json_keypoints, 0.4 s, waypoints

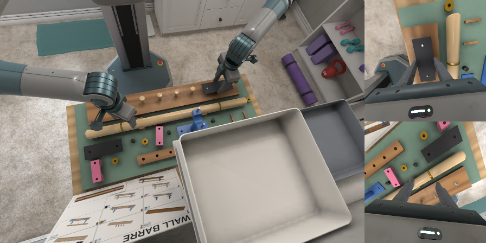R 597 -86 114, 0 1 -100, -65 -76 -1, 72. L 497 374 64, 1 0 -100, 100 0 1, 57. Base. Camera 838 16 772, -27 18 -95, 25 96 11
{"right": {"points": [597.2, -86.8, 234.5, 627.1, -50.8, 114.8, 567.6, -121.2, 114.2]}, "left": {"points": [496.4, 373.1, 184.5, 535.4, 373.7, 64.7, 458.6, 373.5, 64.3]}, "base": [0.0, 0.0, 0.000]}

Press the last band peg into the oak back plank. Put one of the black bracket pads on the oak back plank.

{"right": {"points": [665.6, -159.1, 216.4, 708.9, -144.0, 96.3, 622.1, -174.9, 96.5]}, "left": {"points": [496.4, 373.3, 184.5, 530.4, 373.8, 64.7, 463.5, 373.6, 64.4]}, "base": [0.0, 0.2, 0.000]}
